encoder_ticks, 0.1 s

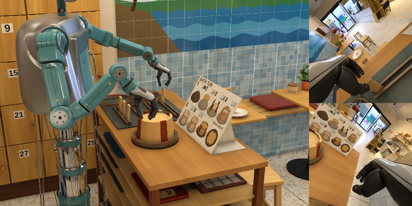R joints 8 25 -1 130 26 -95 11, 404 -264 263, 0 1 -100, 99 14 0, 19, tips 15 30 125, 21 64 126, 4 64 125. L joints 32 66 -48 64 63 -35 23, 464 595 143, -3 -2 -100, -92 -38 3, 30, tips 15 -24 125, 21 -69 126, 4 -69 126. Torso joints 499. Base. Camera 507 -1808 864, -4 94 -33, 100 4 -1
2139,2329,2033,3529,2339,967,2171,19,15,30,125,21,64,126,4,64,125,2414,2802,1504,2777,2768,1649,2314,30,15,-24,125,21,-69,126,4,-69,126,499,0,0,2048

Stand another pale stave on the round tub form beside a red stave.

2139,2329,2033,3528,2339,967,2171,20,15,29,125,21,64,126,4,64,125,2415,2790,1500,2764,2750,1649,2325,17,15,-32,125,21,-63,126,4,-63,126,499,0,0,2048
